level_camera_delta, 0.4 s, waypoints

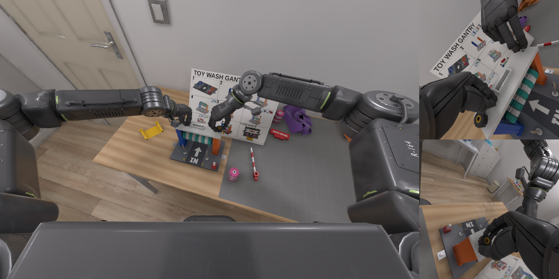R 39 436 345, -1 100 -1, -97 -1 -24, 19, tips 13 22 104, 19 54 105, 5 54 105, -9 36 47, -18 35 43. L -97 454 383, -1 100 0, -63 0 -78, 0, tips 12 -36 104, 20 -41 105, 5 -42 105, -8 -35 48, -18 -35 43. Base. Head 0 56. Camera 623, 0 83 55, 100 0 0

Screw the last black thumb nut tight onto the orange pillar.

R500512503499500501485t500512497i499493498m500494498r500499500l500500500 L500510502500500500500t502488496i499503499m500505498r500499499l500500500 B500500500
